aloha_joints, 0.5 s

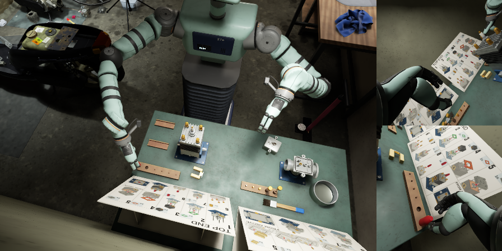R joints 91 54 -78 64 111 -54 10, 699 -200 79, 0 0 -100, 84 55 0, 30, tips 12 19 104, 20 61 105, 5 61 105. L joints 39 64 7 132 85 -93 60, 508 259 242, 41 -13 -90, -86 26 -43, 37, tips 12 -14 105, 17 -64 105, 4 -64 106. Torso joints 182. Base. Camera 933 93 969, -45 -12 -89, -24 97 -1
[0.684, 1.121, 0.118, 2.299, 1.485, -1.627, 1.056, 0.46, 0.012, -0.014, 0.105, 0.017, -0.064, 0.105, 0.004, -0.064, 0.106, 1.589, 0.936, -1.357, 1.125, 1.942, -0.942, 0.172, 0.37, 0.012, 0.019, 0.104, 0.020, 0.061, 0.105, 0.005, 0.061, 0.105, 0.182, 0.000, 0.000, 0.000]

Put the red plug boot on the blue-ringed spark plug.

[0.683, 1.121, 0.118, 2.300, 1.486, -1.627, 1.056, 0.46, 0.012, -0.014, 0.105, 0.017, -0.064, 0.105, 0.004, -0.064, 0.105, 1.539, 0.910, -1.355, 1.106, 1.905, -0.890, 0.147, 0.37, 0.012, 0.018, 0.104, 0.020, 0.061, 0.105, 0.005, 0.061, 0.105, 0.182, 0.000, 0.000, 0.000]
